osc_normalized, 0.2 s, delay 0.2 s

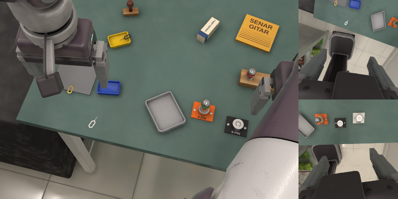R 419 -416 250, 0 0 -100, 0 -100 0, 94. L 412 -43 330, 0 0 -100, 0 -100 0, 94. Camera 149 -190 821, 42 3 -91, 8 -100 0

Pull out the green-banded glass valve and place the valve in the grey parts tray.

[0.017, 0.052, -0.084, -0.046, -0.085, 0.042, -0.32, 0.001, -0.002, 0.001, 0.000, 0.000, 0.000, -1.00]
